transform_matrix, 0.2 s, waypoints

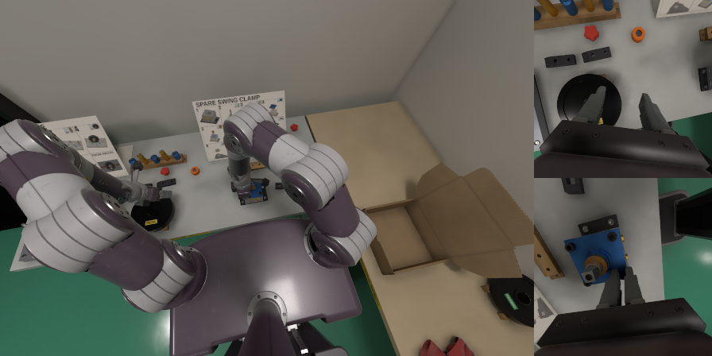R 350 11 92, 0 0 -100, -100 6 0, 12. L 397 338 165, 36 -14 -92, -35 -94 0, 60. Base. Camera 5 -10 902, 45 -9 -89, -20 -98 0
right matrix: -0.056 -0.998 -0.003 0.350 -0.998 0.056 -0.003 0.011 0.004 0.003 -1.000 0.092; gripper: 0.012
left matrix: 0.866 -0.351 0.356 0.397 -0.323 -0.936 -0.138 0.338 0.381 0.004 -0.924 0.165; gripper: 0.060
base: 0.000 0.000 0.000

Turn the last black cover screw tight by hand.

right matrix: -0.555 -0.832 -0.005 0.350 -0.832 0.555 -0.002 0.011 0.005 0.003 -1.000 0.092; gripper: 0.000
left matrix: 0.866 -0.351 0.356 0.396 -0.323 -0.936 -0.138 0.338 0.381 0.005 -0.924 0.165
